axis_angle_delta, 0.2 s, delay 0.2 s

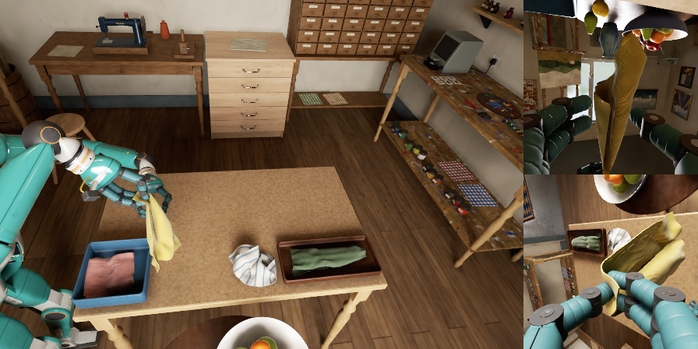R 583 -47 427, 65 0 -76, -76 0 -65, 0, tips 0 -4 142, 12 4 145, -12 2 145. L 556 97 201, 25 -97 -7, 97 25 -1, 38, tips 0 28 146, 12 -27 146, -12 -27 147. Base. Camera 764 -577 1000, 14 71 -69, 99 -13 7

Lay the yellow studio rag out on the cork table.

right position: 0.0 0.0 0.0; thumb: 0.0 1.2 -0.7; index: 0.0 -1.3 -0.6; middle: 0.0 -1.1 -0.7
left position: 0.5 -2.5 2.4; rotation: -0.13 -0.08 -0.99 4.2; gripper: 3.6; thumb: 0.0 -0.1 0.0; index: 0.0 0.1 0.0; middle: 0.0 0.1 -0.1
base: 0.0 0.0 0.0
